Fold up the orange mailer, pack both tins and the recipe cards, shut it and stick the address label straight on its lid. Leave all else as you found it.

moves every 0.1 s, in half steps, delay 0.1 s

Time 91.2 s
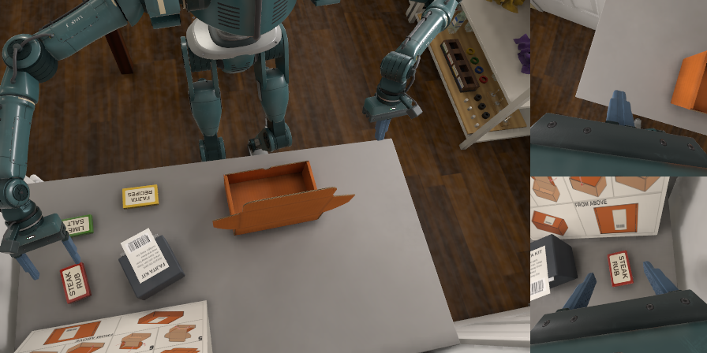C567 R399738284525579444409500459084e386678389 L599726376510593464404500472000e635675458

hold
hold
R505530497e508504490
R510560495500500500495
R511572491
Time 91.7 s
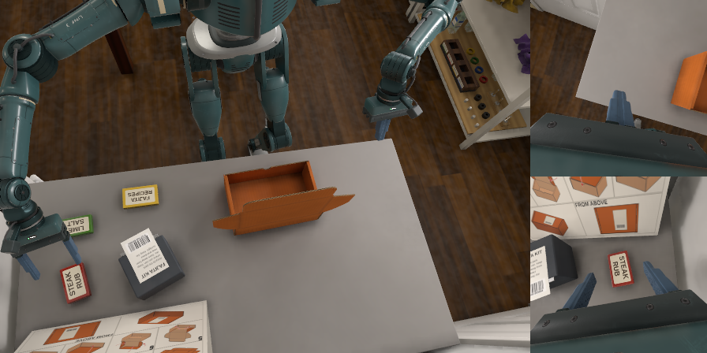C567 R400742284525579444409500459084e387680387 L599725376510593464404500472000e635675458

R509566490500502500494
R508556490500502500493
R506546489
R502528492
hold
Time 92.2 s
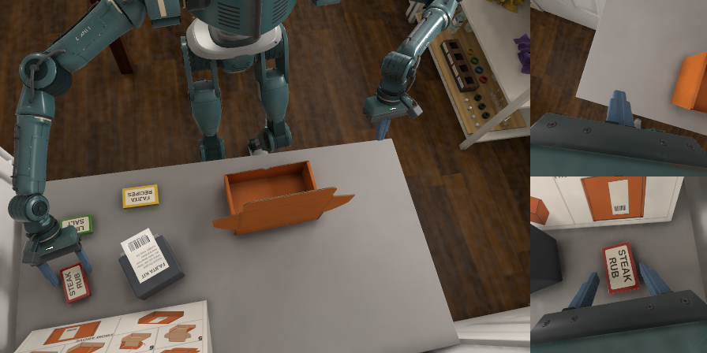C567 R402757282525579444409500459072e393687383 L599726375510593464404500472000e635675458

hold
R500498500500500500494
hold
R500500500500500500494
hold
